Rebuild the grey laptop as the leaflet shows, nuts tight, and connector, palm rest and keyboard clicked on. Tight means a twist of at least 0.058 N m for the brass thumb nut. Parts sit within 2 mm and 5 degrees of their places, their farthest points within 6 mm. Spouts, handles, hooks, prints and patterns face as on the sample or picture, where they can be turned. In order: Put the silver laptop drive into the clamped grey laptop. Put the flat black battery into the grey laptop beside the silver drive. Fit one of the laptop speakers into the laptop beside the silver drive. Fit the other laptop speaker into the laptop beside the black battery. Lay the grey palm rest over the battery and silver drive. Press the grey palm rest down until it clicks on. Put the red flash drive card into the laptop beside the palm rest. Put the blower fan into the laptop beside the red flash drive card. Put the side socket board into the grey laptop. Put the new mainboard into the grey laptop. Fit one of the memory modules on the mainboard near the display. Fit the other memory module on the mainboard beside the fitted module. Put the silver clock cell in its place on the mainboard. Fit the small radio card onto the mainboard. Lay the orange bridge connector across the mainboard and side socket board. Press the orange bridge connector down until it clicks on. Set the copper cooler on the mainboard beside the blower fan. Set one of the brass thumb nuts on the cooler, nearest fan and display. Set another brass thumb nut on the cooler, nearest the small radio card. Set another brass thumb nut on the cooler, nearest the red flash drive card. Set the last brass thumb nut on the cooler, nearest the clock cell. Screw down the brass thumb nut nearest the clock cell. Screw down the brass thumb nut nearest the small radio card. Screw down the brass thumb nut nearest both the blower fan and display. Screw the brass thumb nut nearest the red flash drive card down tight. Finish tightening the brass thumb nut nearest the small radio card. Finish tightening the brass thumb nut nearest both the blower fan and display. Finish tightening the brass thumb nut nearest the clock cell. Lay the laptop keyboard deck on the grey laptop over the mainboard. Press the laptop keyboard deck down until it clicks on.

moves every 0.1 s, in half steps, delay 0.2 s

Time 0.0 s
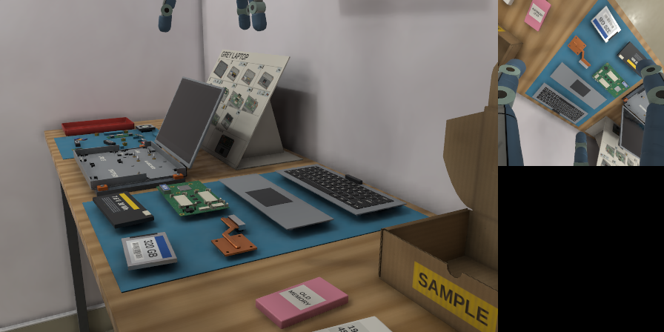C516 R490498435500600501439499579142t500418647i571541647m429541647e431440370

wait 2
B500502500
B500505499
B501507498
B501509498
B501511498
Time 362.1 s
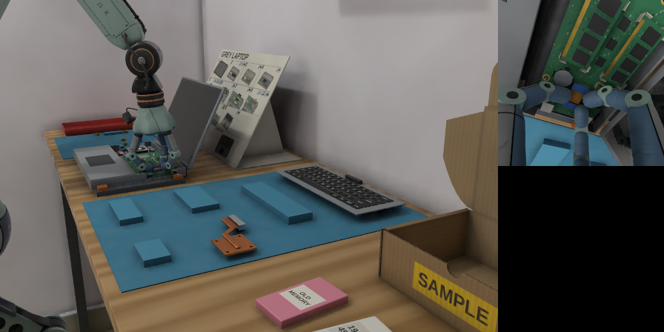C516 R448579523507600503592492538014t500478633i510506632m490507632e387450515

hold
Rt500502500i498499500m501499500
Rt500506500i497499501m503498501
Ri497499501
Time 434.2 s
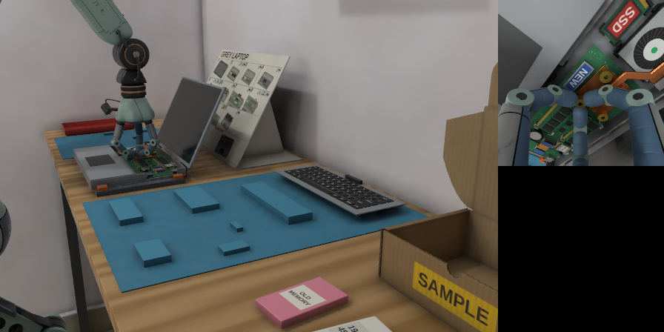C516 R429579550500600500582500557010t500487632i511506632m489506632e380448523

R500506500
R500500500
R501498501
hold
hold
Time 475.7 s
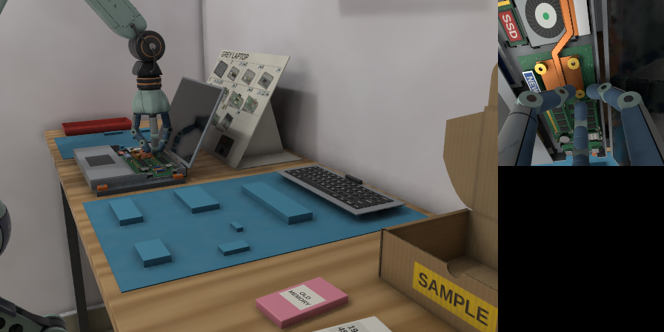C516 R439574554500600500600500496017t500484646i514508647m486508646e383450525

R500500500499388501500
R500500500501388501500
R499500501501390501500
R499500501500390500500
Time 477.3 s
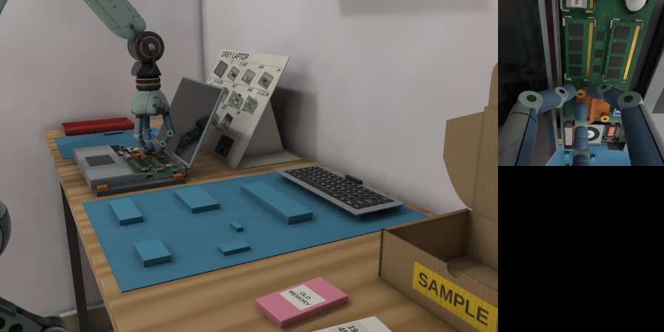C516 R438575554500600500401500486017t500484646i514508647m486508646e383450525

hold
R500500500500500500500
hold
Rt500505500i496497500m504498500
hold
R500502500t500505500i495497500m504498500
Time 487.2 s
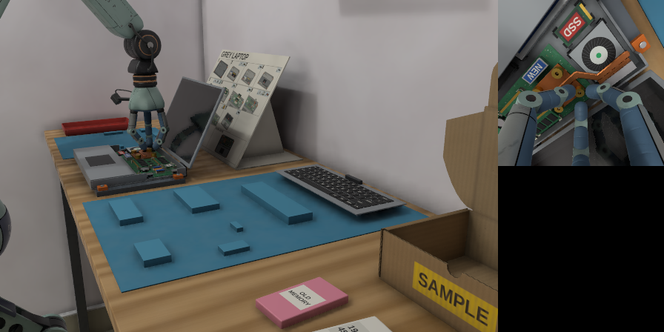C516 R434574564500600500558500581017t500483646i514508647m486509647e382450528

R499500499500386500500
R499500499500386500500
R499500499500388500500
R500500500500386500500
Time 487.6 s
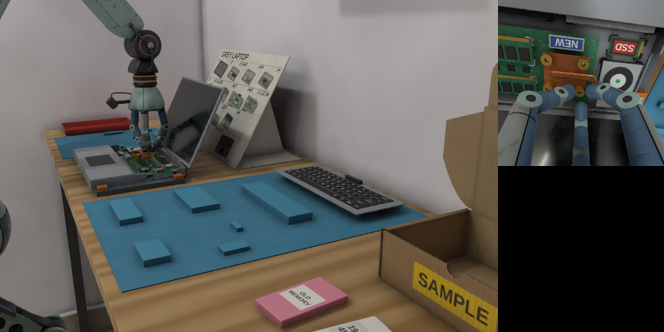C516 R434574564500600500476500597017t500483646i514508647m486509647e382450528

R500500500500386500500
R499502499500388500500
R499502499501384501500
R499502499501386501500
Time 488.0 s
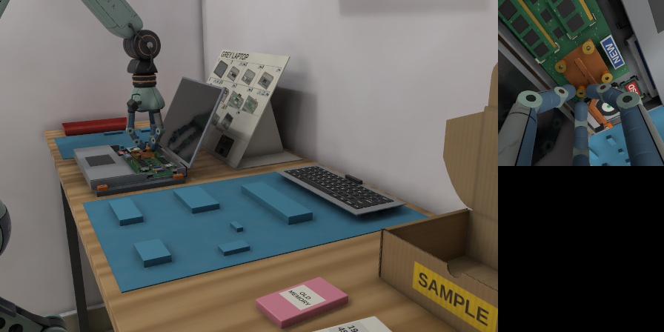C516 R434574564500600500411500545017t500483646i514508647m486509647e382450528

R501504499500392500500
R500502500500434500500
R500500500500476500500
hold
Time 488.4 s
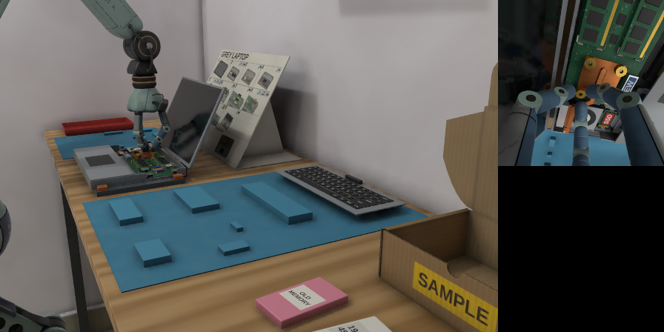C516 R433575564500600500405500468017t500483646i514508647m486509647e382451528

hold
R500502500500502500500t500505500i495497500m504497500
R500504500
Rt500505500i495497500m505497500
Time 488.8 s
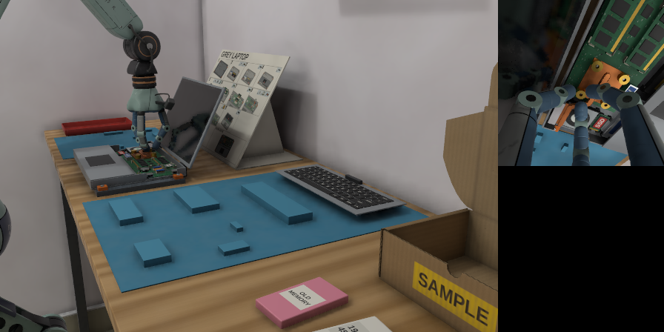C516 R433574564500600500407500464017t500483646i514508647m486508647e382451528

R500502500500508500500t500501500i499500499m505497500
R499502501500548500500t500503499i494497497m504498498
R499502501500590500500t500509495i487492492m512493492
R501502501500610500500t500512494i483491490m514492490
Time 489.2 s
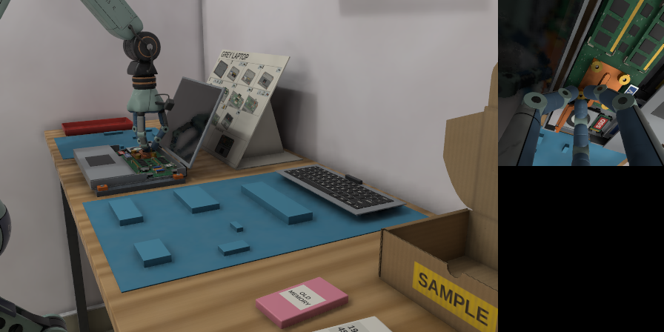C516 R433575564500600500404500471009t500487647i511506647m489506648e382451528

R501502501499616499500t500507497i490495495m507496496
R503504503499618499500t500502499
R501504501500616500500i492496496m506497497
R501506501500616500500t500503498i490496495m507496496
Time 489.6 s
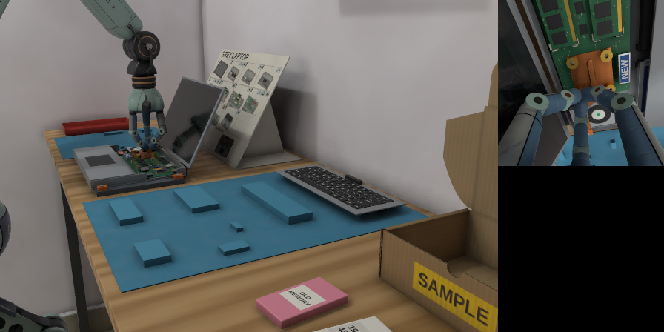C516 R433574564500600500413500549000t500492644i508504645m493504645e382451528

R503506503500614500500t500504498i489495494m508495495
R503504503500616500500t500505497i488495493m509495494
R503504500500614500500t500506497i487494493m510495494
R503506500500616500500t500507496i486494492m511494493
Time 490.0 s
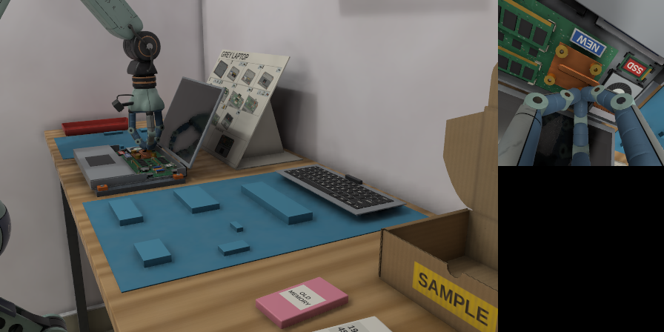C516 R433574564500600500482500598000t500492644i508503645m493503645e382451528

R503504500499616499500t500508496i486493491m512494492
R503504500499616499500t500509495i485493490m514493491
R503504500500616500500t500510495i484492490
R501504499500614500500t500511494i483492488m516492489
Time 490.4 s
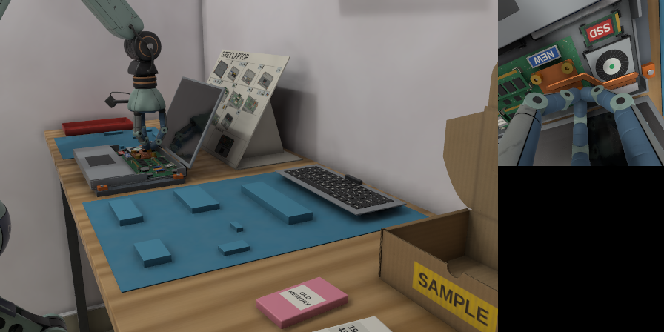C516 R434575564500600500563500578000t500492644i507503645m493503645e382451528

R501504499499616499500i482491488
R501504499499616499500
R501504499500616497500
R500504500500618497500
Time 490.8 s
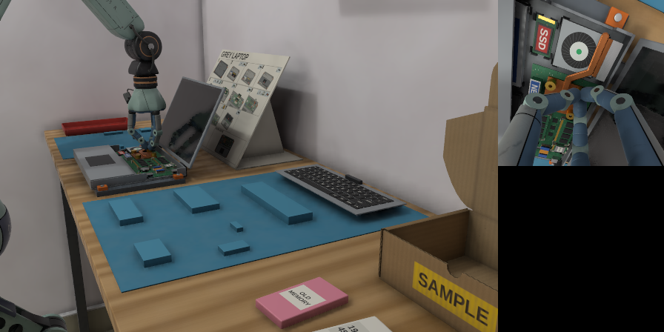C516 R434575564500600500600500504000t500492644i507503645m492503645e383451528

R500506500500618500500
R500506500500618500500
R500504500499606499500t500511494
R500498500499566499500t500507496i488494492m512495492
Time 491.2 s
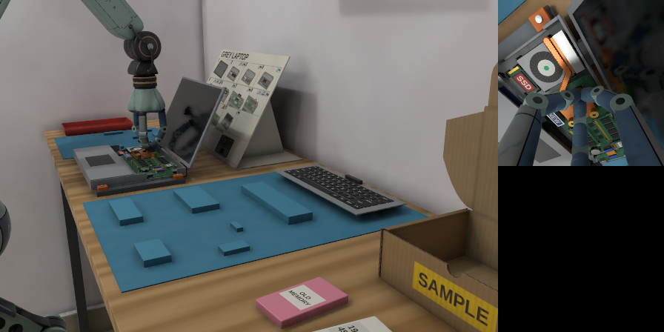C516 R434575563500600500567500426000t500492644i507503645m492503645e382451528

R501492501500516500500t500498500i499500498m502501498
R501494501500458500500t500492502i507504501m494505501
R501498501501410499500i508505502m493505502
R501502501501390501500t500494502
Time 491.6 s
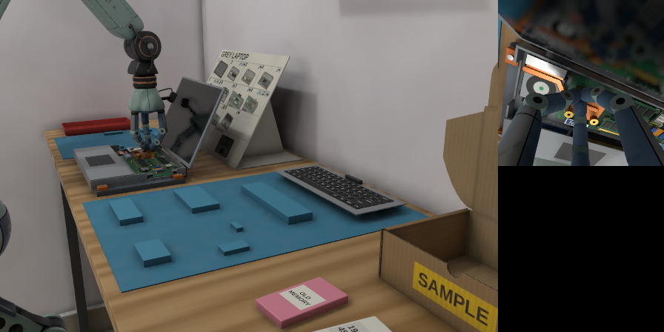C516 R434574563500600500539500408001t500491644i507504645m492504644e382450528

R501500501501386501500i503502501m497502501
R501500501500386500500
R500500500500386500500
R499500501501386501500
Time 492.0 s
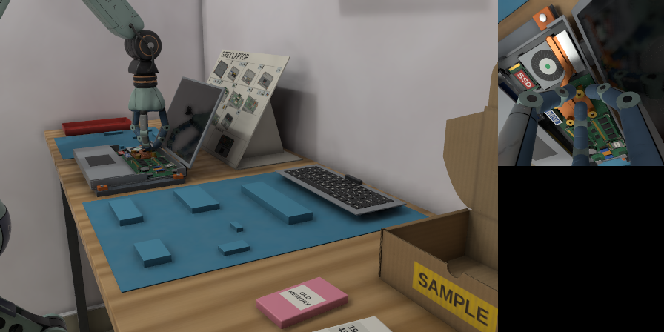C516 R434574564500600500594500465017t500484647i514508647m486508647e382450528

R499500501501386501500
R500500500500388500500
R499500501500388500500
R499500501500388500500
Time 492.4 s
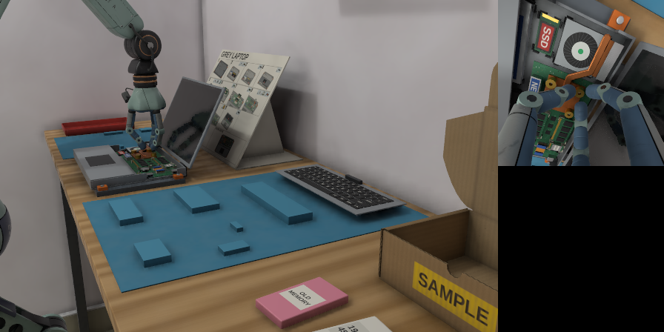C516 R434574564500600500587500550017t500484647i514508647m486508646e382450528

R499500501500386500500
R499500501500384500500
R500500500500388500500
R499500499499388501500
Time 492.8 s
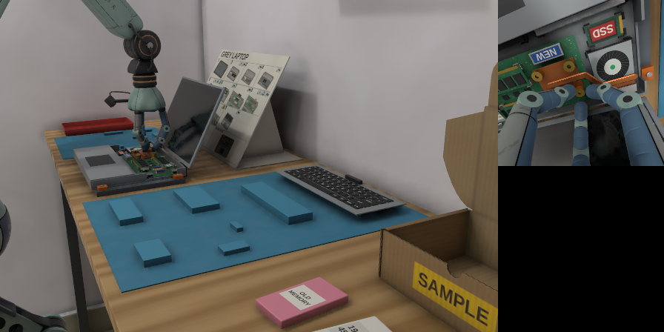C516 R434574564500600500519500598017t500484647i514508647m486508646e382450528

R499500499499386501500
R500500500501388501500
R500500500501388501500
R499502499500384500500
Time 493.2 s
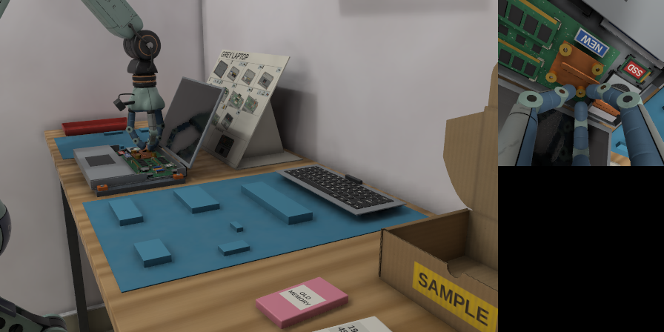C516 R434574564500600500439500579017t500484647i514508647m486508646e382450528

R499504499500384500500
R499504499500388500500
R500502497501394501500
R500500500501432501500
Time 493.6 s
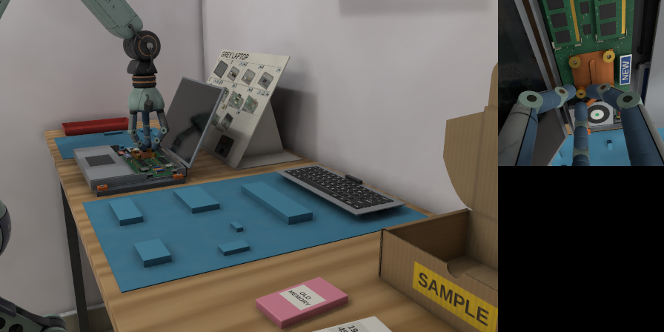C516 R433574564500600500400500504017t500484647i514508647m486508646e382451528

R500500500500478500500
hold
hold
R500502500t500505500i495497500m504498500
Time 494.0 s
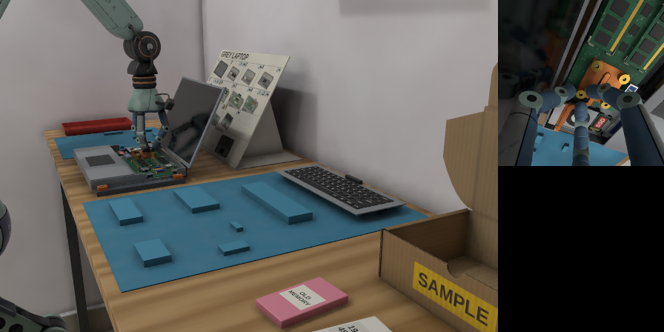C516 R433575564500600500407500464017t500484647i514508647m486508646e382451528

R500504500
Rt500505500i495497500m504498500
R500502500500508500500t500500499i499500500m504497500
R500502500500548500500t500500499m504497500
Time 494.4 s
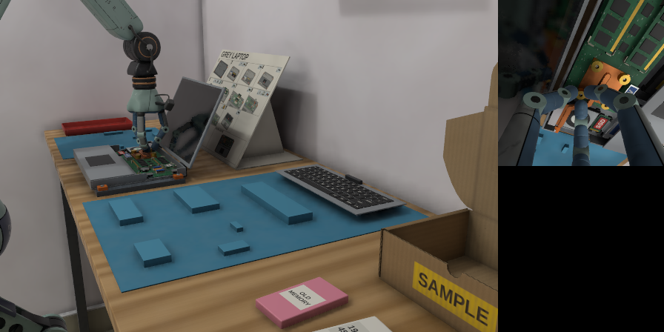C516 R433575564500600500406500465010t500487647i511506648m489507647e382451528

R500502503500590500500t500507497i491495495m507496496
R500502503499608499500t500514494i483490490m514492491
R501502501499614499500t500516492i479488486m517490487
R501504501500616500500t500509496i486493492m510494494
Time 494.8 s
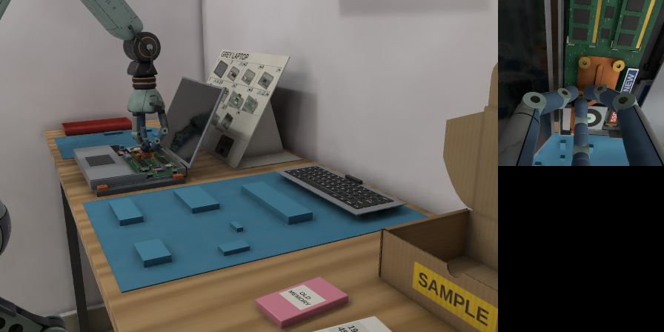C516 R433575564500600500402500520003t500490646i509505646m493505645e382451528

R501506501500614500500t500507496i487493492m510494493
R501506501500616500500t500508495i486493491m511493492
R501506501500614500500t500509495i485492490m512493491
R503506503499612499500t500510495i484491490m513492491
